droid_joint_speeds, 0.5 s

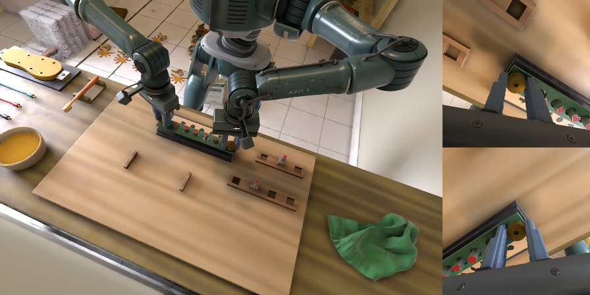R joints 95 14 -100 93 -86 82 -87, 438 -2 921, 1 -1 -100, -26 -97 1, 25. L joints 105 51 -112 114 94 -77 88, 415 210 922, 1 0 -100, 44 -90 0, 25. Torso joints 373. Base. Camera 774 316 1486, -50 -19 -84, -46 88 8

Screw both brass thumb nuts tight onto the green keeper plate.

[0.03, 0.00, -0.04, 0.00, 0.04, -0.04, 2.22, 0.83, -0.04, 0.02, 0.04, 0.01, -0.03, -0.01, -2.23, 0.83, 0.001, 0.000, 0.000, 0.000]
